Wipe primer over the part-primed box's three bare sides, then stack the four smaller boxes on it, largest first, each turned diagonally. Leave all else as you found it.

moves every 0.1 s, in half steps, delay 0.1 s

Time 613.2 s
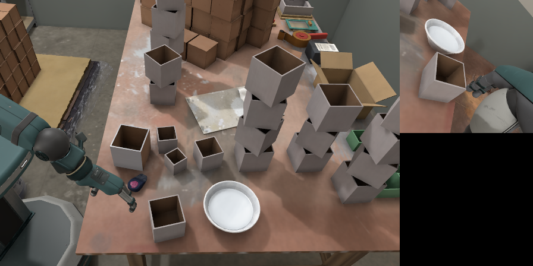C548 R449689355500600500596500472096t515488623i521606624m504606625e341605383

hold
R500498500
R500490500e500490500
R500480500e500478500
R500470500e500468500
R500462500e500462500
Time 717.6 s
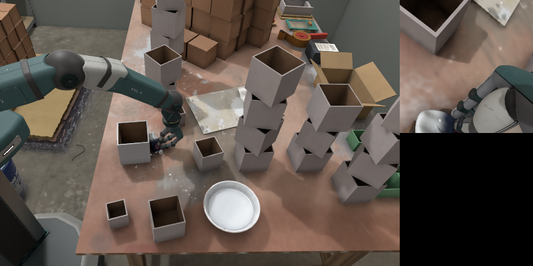C548 R475728439441580487578560518000t512536624i523545624m505549626e420618402

R513478509
R511454512
R497440512
R481446506
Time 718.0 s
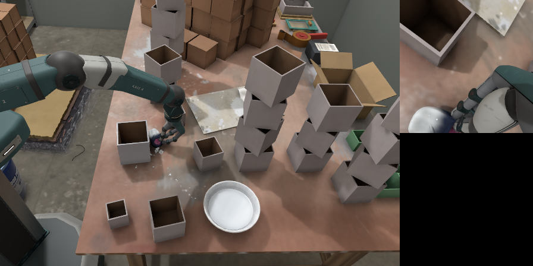C548 R477724443441580487578560518000t512536624i523545624m505549626e420618403

R482486495
R489528485
R494554477
R496558478
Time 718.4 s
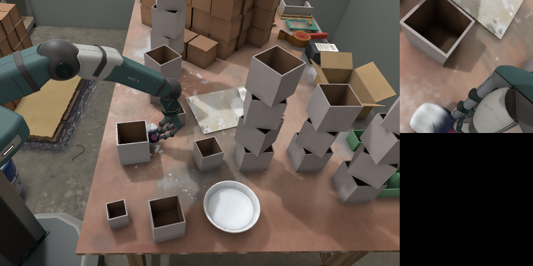C548 R474720442442580487578560518000t512536624i523545624m505549626e419612403

R492538497
R493516517
R501506520
R508496513
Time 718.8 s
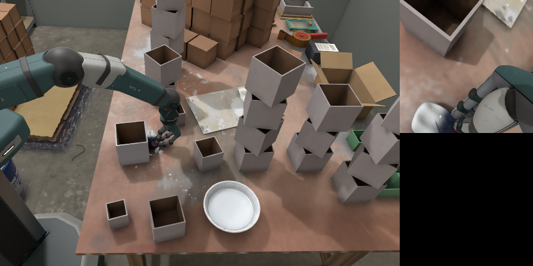C548 R472728442441580487578560518000t512536624i523545624m505549626e419617404

R513462506
R513428506
R507410505
R501408503
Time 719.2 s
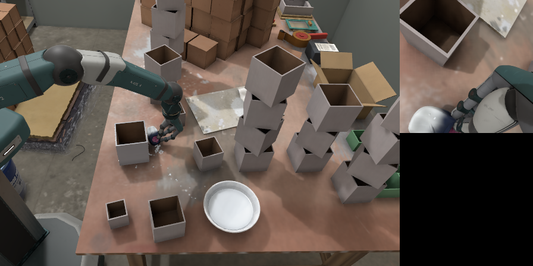C548 R475721444441580487578560518000t512536624i523545624m505549626e419614404

R494408501
R487414501
R484442499
R482478498
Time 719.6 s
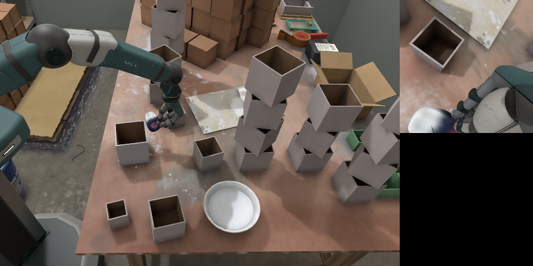C548 R474702444442580487578560518000t512536624i523545624m505549626e415600402

R489514495
R495532494
R495528494
hold
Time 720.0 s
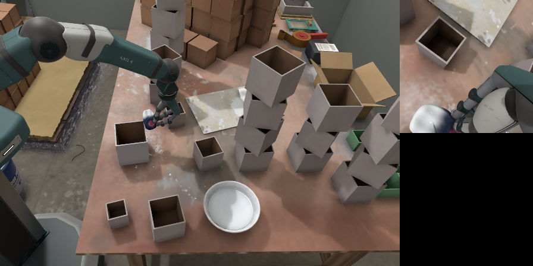C548 R471702443441580487578560518000t512536624i523545624m505549626e414598402

hold
hold
hold
R502526487
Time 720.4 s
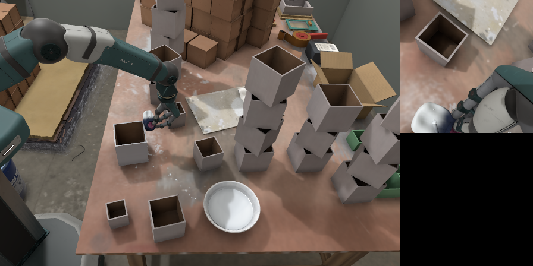C548 R471703443441580487578560517000t512536624i523545624m505549626e414598402

R503552475
R500564471
R500564476
R499572484
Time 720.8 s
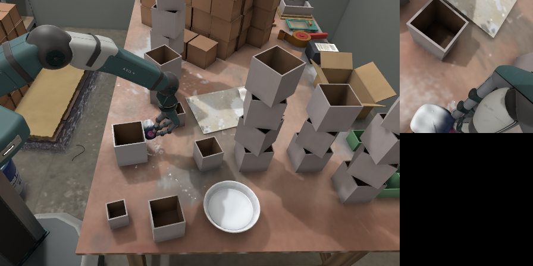C548 R471713439441580487578560517000t512536624i523545624m505549626e417603401

R497580498
R491560516
R487532530
R495512525
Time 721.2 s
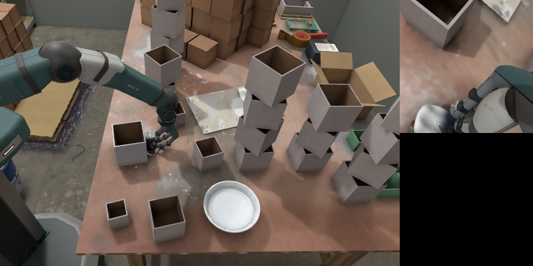C548 R470727438441580487578561517000t512536624i523545624m505549626e419613403

R509498511
R518462495
R520422482
R517402475
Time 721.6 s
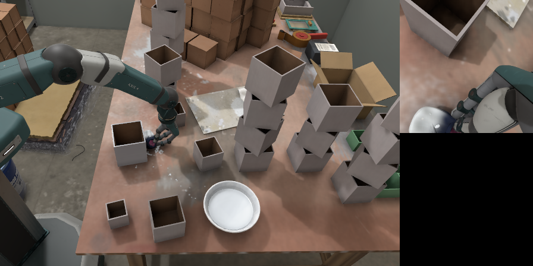C548 R472726441441580487578560518000t512536624i523545624m505549626e419614404

R515402471500496500500
R510404468499490502500
R506406463499486502500
R503406461500484500500
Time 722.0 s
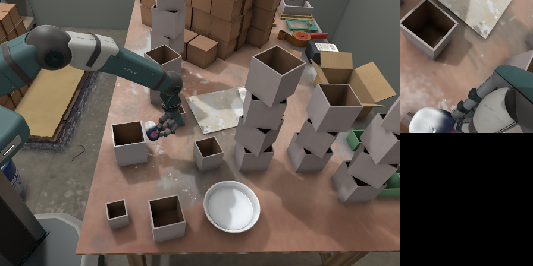C548 R475705435442580485578560520000t512536624i523545624m505549626e417599398

R502412462500484500500
R500446476499490502500
hold
R500500500
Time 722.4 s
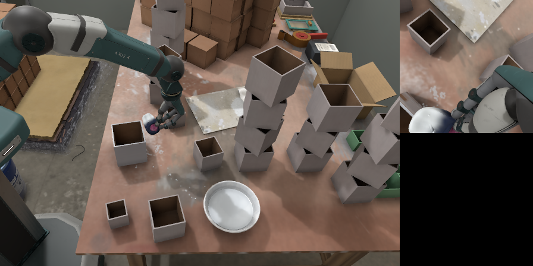C548 R475688428444580479575559528000t512536624i523545624m505549626e413587393

hold
hold
hold
hold
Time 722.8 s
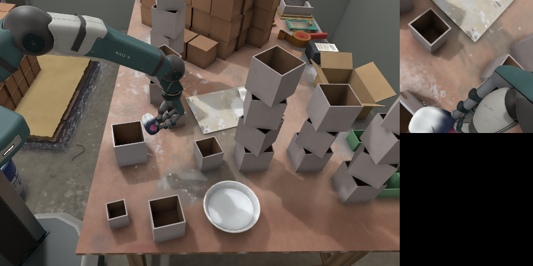C548 R475688428444580479575560528000t512536624i523545624m505549626e413587393

hold
hold
hold
hold
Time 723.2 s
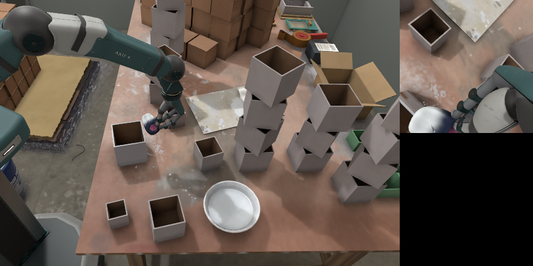C548 R475688428444580479575560528000t512536624i523545624m505549626e413587393

hold
hold
hold
hold
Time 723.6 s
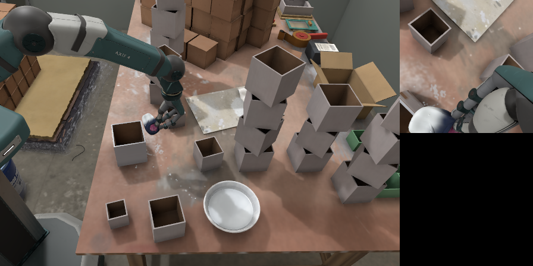C548 R475688428444580479575560528000t512536624i523545624m505549626e413587393

R488524531
R477550562500502500500
R471562575
R472558568
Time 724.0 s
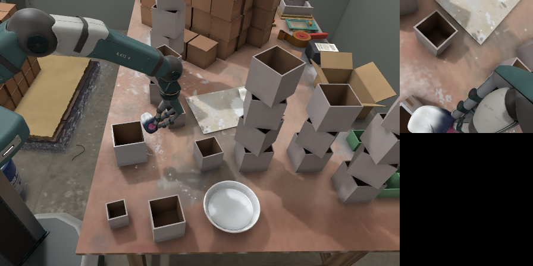C548 R473693434443580479575560527000t512536624i523545624m505549626e413591397

R484542540
R497528515
R498530496
R491540484
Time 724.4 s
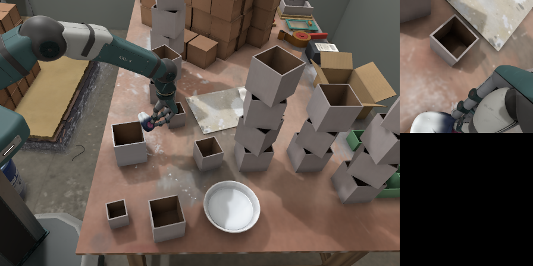C548 R469703444443580479575560527000t512536624i523545624m505549626e414598403

R491552474
R496562471
R498584474
R497596483
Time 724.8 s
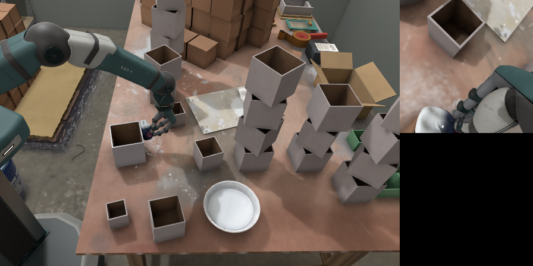C548 R468713439443580479575560527000t512536624i523545624m505549626e416602402

R492572504
R488536521
R496512524
R508502510
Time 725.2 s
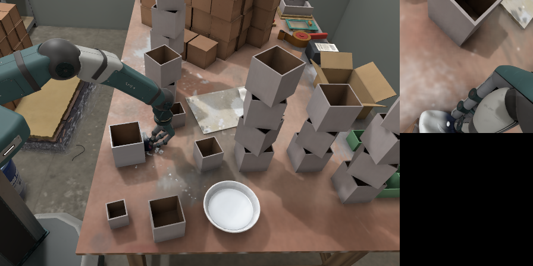C548 R467728439443580479575561527000t512536624i523545624m505549626e418612404

R520482482
R526464455
R524454441
R519454438
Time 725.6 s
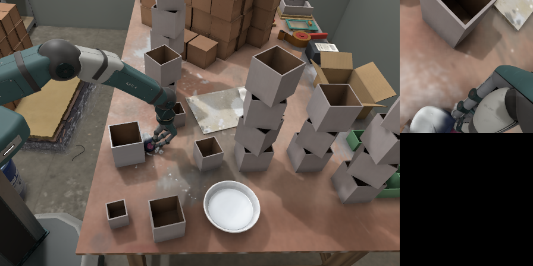C548 R470725436443580479575560527000t512536624i523545624m505549626e419610402

R512454436
R505460440
R496494461
R490534483
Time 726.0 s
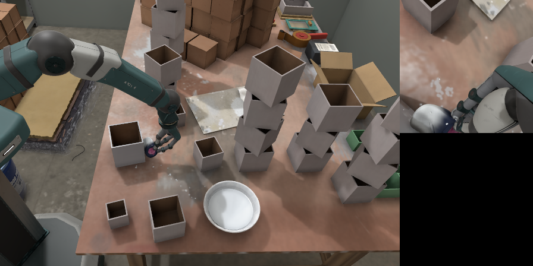C548 R473716423444580480575560527000t512536624i523545624m505549626e419600394

R491558496
R493560503
R488544521
R484526538
